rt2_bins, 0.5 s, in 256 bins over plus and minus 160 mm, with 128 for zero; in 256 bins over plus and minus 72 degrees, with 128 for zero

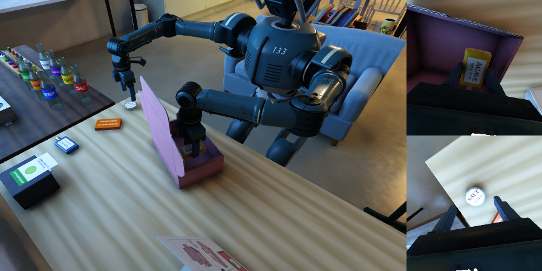R 520 -384 77, -1 -2 -100, 2 100 -2, 86. L 504 69 92, 0 0 -100, 15 99 0, 51. Base. Camera 824 527 671, -46 -57 -68, -79 61 2

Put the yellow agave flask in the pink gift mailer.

0 128 128 128 128 128 128 55 128 126 74 128 128 127 154 128 128 128
